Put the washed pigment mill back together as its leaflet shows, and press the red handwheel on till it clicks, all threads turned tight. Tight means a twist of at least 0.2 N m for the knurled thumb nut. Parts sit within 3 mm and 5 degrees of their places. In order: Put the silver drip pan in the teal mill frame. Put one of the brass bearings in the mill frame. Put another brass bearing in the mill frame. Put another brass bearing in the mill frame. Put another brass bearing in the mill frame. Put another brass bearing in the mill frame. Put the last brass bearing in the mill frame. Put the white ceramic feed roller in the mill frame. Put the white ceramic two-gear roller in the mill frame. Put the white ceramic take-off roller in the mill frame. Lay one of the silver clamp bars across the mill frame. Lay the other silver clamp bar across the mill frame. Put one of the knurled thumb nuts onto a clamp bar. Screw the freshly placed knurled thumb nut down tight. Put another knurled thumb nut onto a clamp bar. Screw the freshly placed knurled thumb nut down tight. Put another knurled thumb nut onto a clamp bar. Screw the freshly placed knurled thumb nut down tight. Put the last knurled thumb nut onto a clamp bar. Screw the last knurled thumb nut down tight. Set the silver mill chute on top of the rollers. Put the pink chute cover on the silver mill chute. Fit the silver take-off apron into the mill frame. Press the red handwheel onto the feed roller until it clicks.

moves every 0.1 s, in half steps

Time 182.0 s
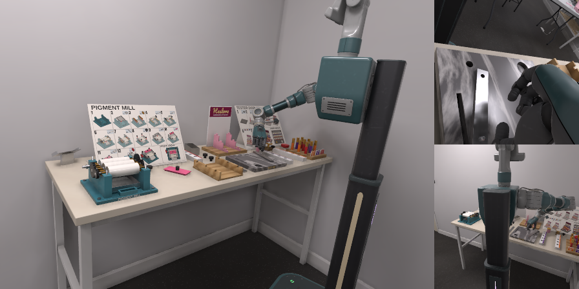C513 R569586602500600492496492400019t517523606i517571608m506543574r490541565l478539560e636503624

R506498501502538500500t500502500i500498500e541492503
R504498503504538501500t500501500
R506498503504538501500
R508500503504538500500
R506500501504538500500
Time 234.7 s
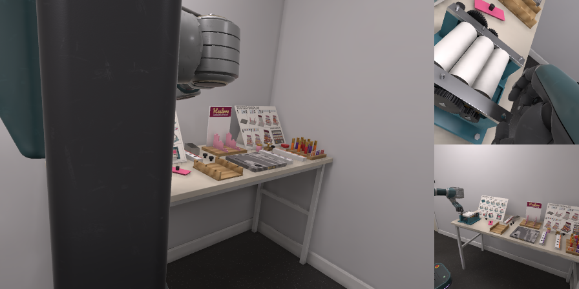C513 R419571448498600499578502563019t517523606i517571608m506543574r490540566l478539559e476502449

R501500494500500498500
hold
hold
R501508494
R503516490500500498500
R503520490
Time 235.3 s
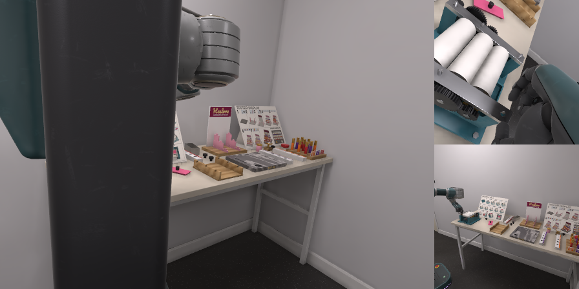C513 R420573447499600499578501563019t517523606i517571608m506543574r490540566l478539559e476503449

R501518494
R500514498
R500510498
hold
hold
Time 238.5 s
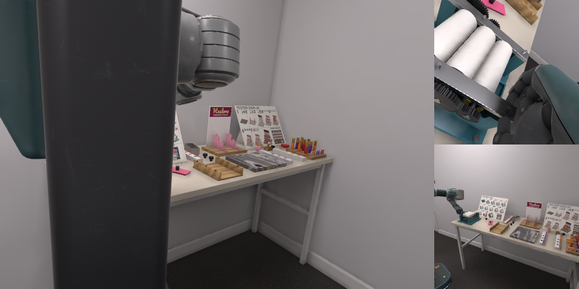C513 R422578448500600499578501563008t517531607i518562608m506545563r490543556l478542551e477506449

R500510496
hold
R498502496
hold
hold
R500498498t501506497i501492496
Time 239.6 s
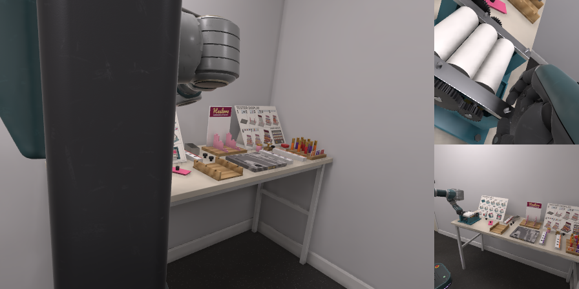C513 R422579447500600499578501563011t517529607i518564609m506545563r490543556l478542551e477506449

Rt500494501i500506499m500499502r500499501l500499501
Rt499494499i499507499m500499506r500499502l500500503
Rt499497499m500498507r500498506l500499504
Rm500499507r500499504l501497504
Rm500500506r500499507l501498505
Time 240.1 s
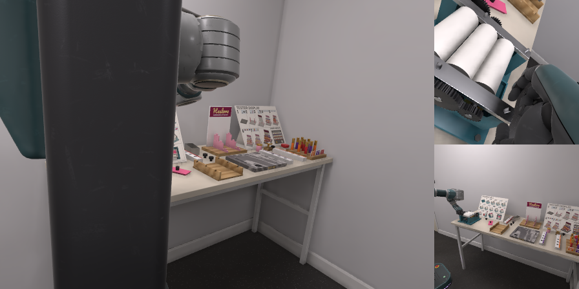C513 R422579447500600499578501563019t516523606i517571608m506543570r490541561l478540555e477506449

Rr500499505l501499503
hold
Rl500500502
hold
R500498498
R500492498r500500501
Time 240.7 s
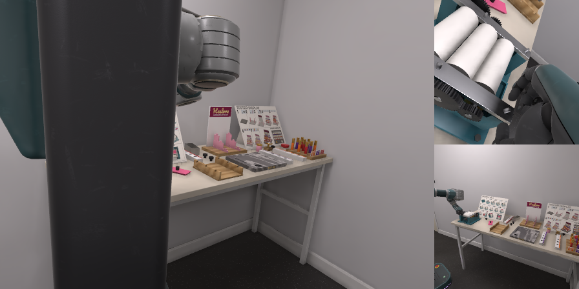C513 R422579447500600499578501563019t516523606i517571608m506544574r490540566l479539560e477506449

R500482498m500500501
R500474498e500480504
R500470498e499466506
R498472498e493462505
R498476496e499472504
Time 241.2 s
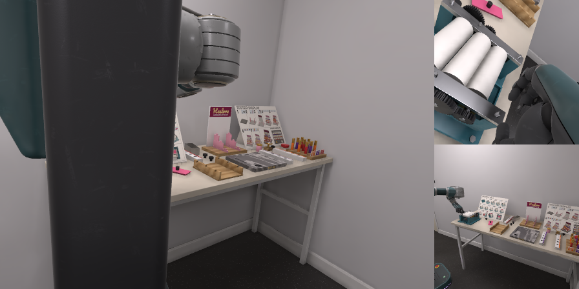C513 R422572447499600499578501563019t516523606i517571608m506544575r490540566l479539560e477500450

R500486496e498482502
R500494498
hold
hold
Rt500499501i500501502
Rt501495508i500508510m499501511
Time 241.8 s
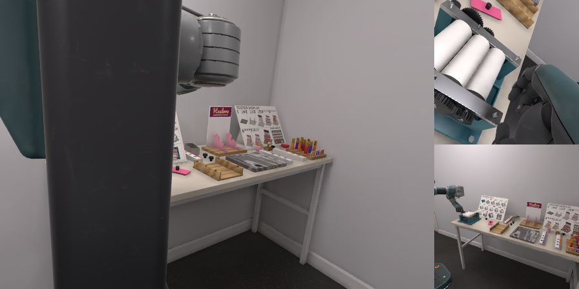C513 R422571447500600499578501563019t516523606i517571608m506544575r490540566l479539560e477498450

Rt502482517i501521517m498513534
Rt500472516i503529514m499543548
Rt500472508i506524505m501558537
Rt498482501i506512500m502548517
Rt498491499i504503499m502527502
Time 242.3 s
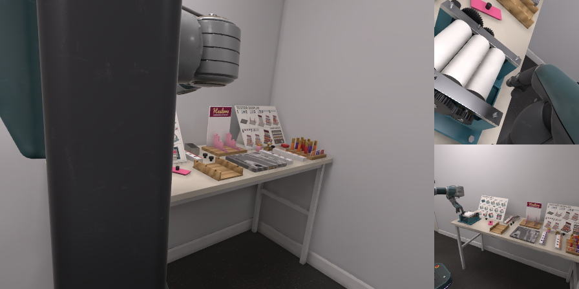C513 R422571447500600499578501563094t517491624i522603625m506597626r490540566l479539560e476498450

Ri502503499
hold
hold
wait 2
R500488498
R500476498e498474502
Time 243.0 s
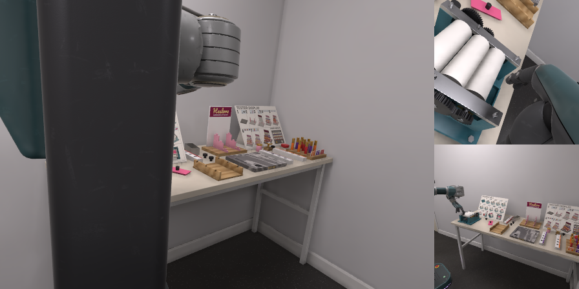C513 R422571447500600499578501563096t515488623i524606624m507607626r490540566l479539560e477498450

R500466498e494454503
R498462496t500508501i500494501m500497499
R498466496t500514501i500489501m500491499
R500472498t500516501i500486501m500488500
R500484500t500514500i500488500m500487500
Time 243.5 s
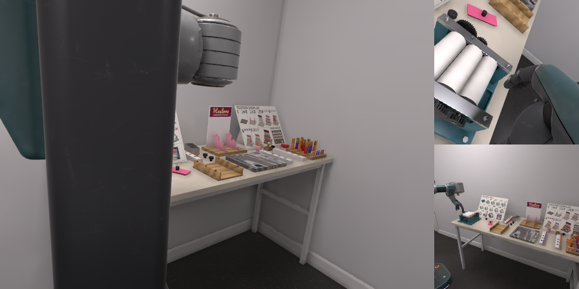C513 R422563447499600499578501563086t515498624i524597625m507601625r490540566l479539560e477490451

Rt500514500i500488500m500487500
Rt500513500i500488500m500488500
R500500496t500513500i500488500m500488500
Rt500510500i500488500m500488500
Rt500502500i500495500m500488500 B500499500
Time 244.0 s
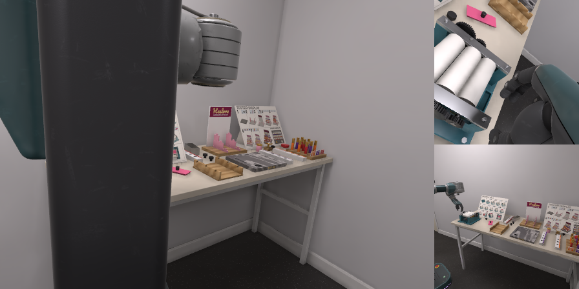C513 R422562447500600499578501563043t515519624i524576625m507579625r490540566l479539560e477489451

Rt500501500i500495500m500495500 B501496500
Rt500498500i500499500 B503491500
Rt500504500i500496500m500500499r500500499l500500499 B506487500
Rt500501500i500499500m500498500r499500500l501500500 B507482500
Rt500503500i500498500 B509478500
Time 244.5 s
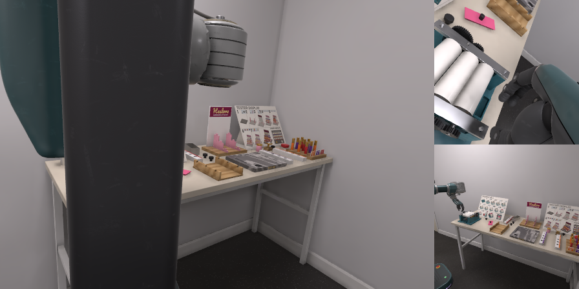C513 R425562450500600499578501563036t515521624i524571625m507573625r490540566l478539559e480490454

Rt500509498i500495499m500495499r500500498l500500498 B510474500
Rt500502500i500499500m500499500r501500500l500499500 B512470499
Rt500499500i500502500l500500501 B513467499
Rr500500501l500500501 B514463499
Ri500502500 B516460500
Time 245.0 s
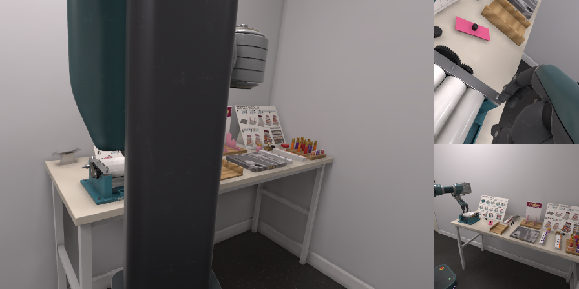C513 R438562463500600499578501563032t515523624i524571625m507571625r491540566l479539560e493490467

B517456500
B519453499
B520450499
B521447499
B521445500
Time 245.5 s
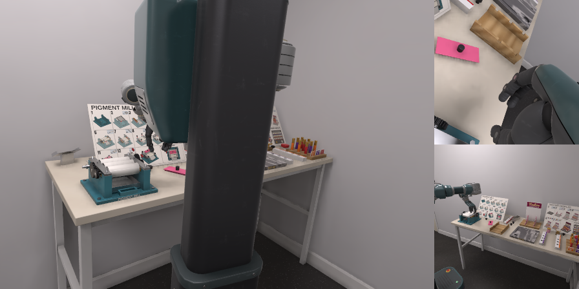C513 R454562481500600499578501563033t515523624i524571625m507571625r490540566l478539560e511490486

B522443499
B523441499
B524439499
B524438500
B524438499
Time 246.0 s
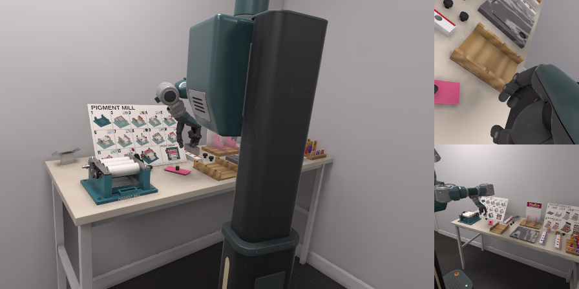C513 R480562507500600499578501563033t515523624i524571625m507571625r490540566l478539560e535490509

B524437499
B525436499
B525436500
B525437499
B525437499
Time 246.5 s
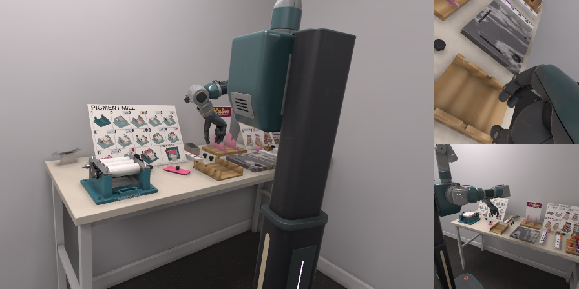C513 R503562529499600499578501562033t515523624i524571625m507571625r490540566l478539560e560490534

B525438499
B524439499
B523441499
B522442499
B522444500
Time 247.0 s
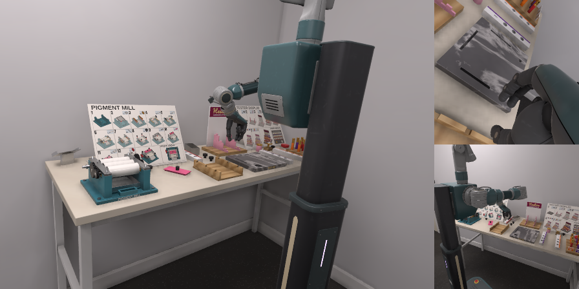C513 R527562554500600499578501562033t515523624i524571625m507571625r490540566l478539560e584490558

B521446500
B520449499
B519452499
B518455499
B516458500
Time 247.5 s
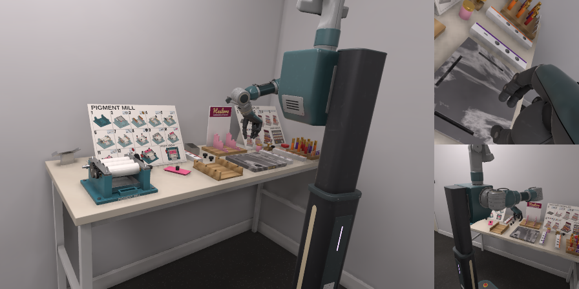C513 R548562574499600499578501562033t515523624i524571625m507571625r490540566l478539560e604490578

B515461500
B513465500
B512469499
B510473499
B509477500
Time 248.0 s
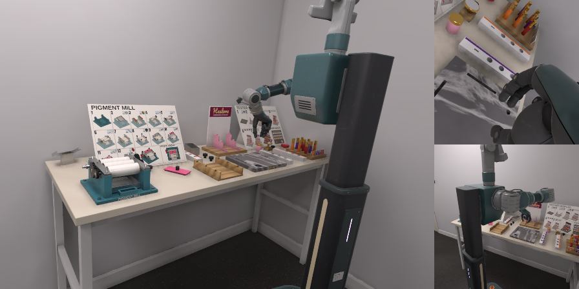C513 R562562588499600499579501562033t515523624i524571625m507571625r490540566l478539560e618490591

B508481500
B506486500
B504490500
B502494500
hold
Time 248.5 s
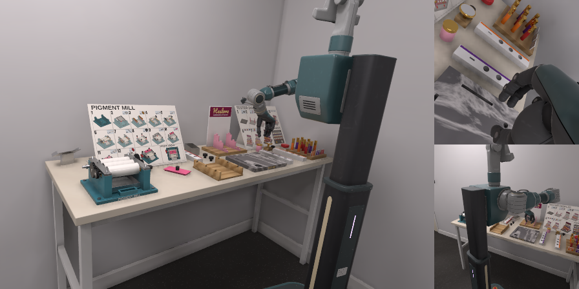C513 R568562595500600499579501562033t515523624i524571625m507571625r490540566l478539560e623490597

hold
hold
R506500515500494500500e508482503
R517500536500486500500e519462504
R528498559500478500500
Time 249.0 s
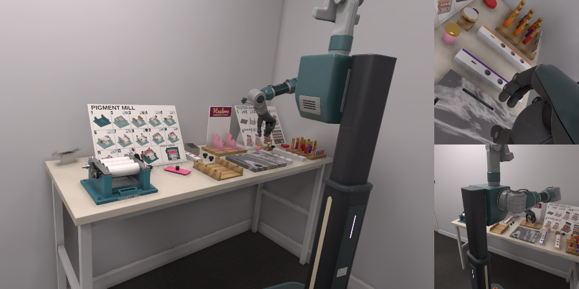C513 R569562597500600499577501564033t515523624i524571625m507571625r490540566l478539560e625486597

R533498574500472500500
R537498590500466500500
R540500598502464500500
R541500600502462500500
R541498600502462500500
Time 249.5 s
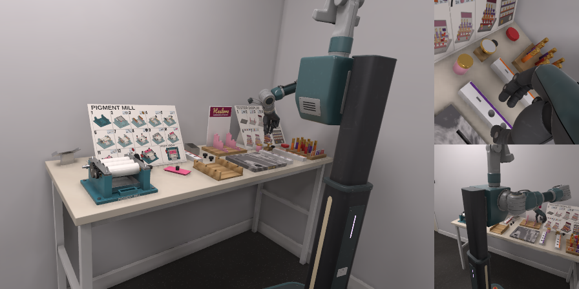C513 R580562621500600499553501585033t515523624i524571625m507571625r490540566l478539560e642482599

R543498599502462500500
R543498599502462500500
R543500599500462500500
R541500602500462500500e548500494
R541500600502462500500
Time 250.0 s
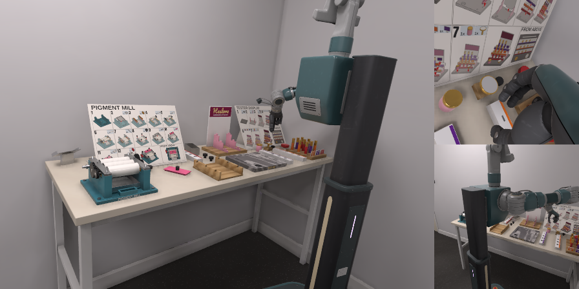C513 R591562648500600499522501598033t515523624i524571625m507571625r490540566l478539560e657481598

R541500600502462500500
R542504598500464500500
R540504594500466502500
R532518579502470502500
R524536562502476502500
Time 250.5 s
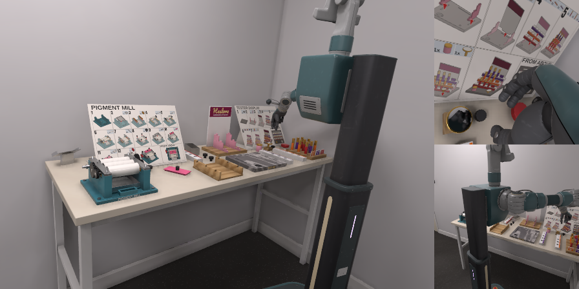C513 R601563673501600500490501600033t515523624i524571625m507571625r490540566l478539560e662486597

R513558537500484502500e474538505
R506574519500492502500
R500582504
R500580498
R497564494502500500500
